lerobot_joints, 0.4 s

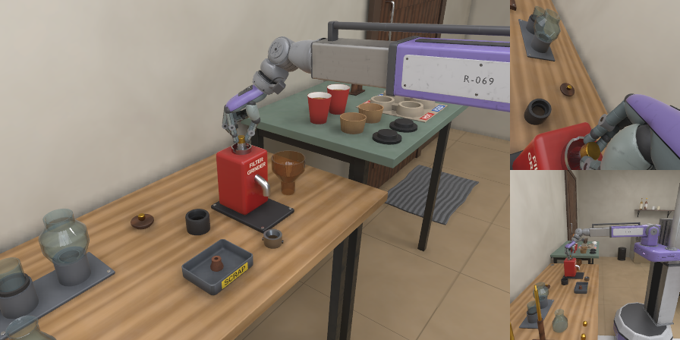R joints 15 87 160 27 -60 -49, 762 -103 208, 0 0 -100, 90 44 0, 12, tips 15 34 121, 23 60 122, 6 61 121, -8 28 65, -17 31 57. Torso joints 705. Base. Camera 241 734 620, 45 -77 -46, -87 -49 -3
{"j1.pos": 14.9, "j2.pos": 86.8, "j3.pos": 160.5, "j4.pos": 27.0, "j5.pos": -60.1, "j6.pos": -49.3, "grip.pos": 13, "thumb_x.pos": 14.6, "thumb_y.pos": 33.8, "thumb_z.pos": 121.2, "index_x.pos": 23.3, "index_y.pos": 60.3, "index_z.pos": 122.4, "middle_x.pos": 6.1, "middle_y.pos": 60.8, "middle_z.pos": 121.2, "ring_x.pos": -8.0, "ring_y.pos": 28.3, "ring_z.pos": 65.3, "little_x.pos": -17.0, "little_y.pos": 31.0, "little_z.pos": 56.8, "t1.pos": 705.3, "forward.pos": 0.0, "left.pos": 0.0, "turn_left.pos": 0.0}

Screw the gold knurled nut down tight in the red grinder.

{"j1.pos": 13.2, "j2.pos": 86.8, "j3.pos": 143.6, "j4.pos": 19.2, "j5.pos": -54.2, "j6.pos": -33.1, "grip.pos": 0, "thumb_x.pos": 19.1, "thumb_y.pos": 60.3, "thumb_z.pos": 108.9, "index_x.pos": 20.7, "index_y.pos": 45.3, "index_z.pos": 117.4, "middle_x.pos": 5.7, "middle_y.pos": 49.7, "middle_z.pos": 116.1, "ring_x.pos": -8.1, "ring_y.pos": 28.3, "ring_z.pos": 63.4, "little_x.pos": -16.6, "little_y.pos": 31.1, "little_z.pos": 57.3, "t1.pos": 705.4, "forward.pos": 0.0, "left.pos": -0.1, "turn_left.pos": 0.0}
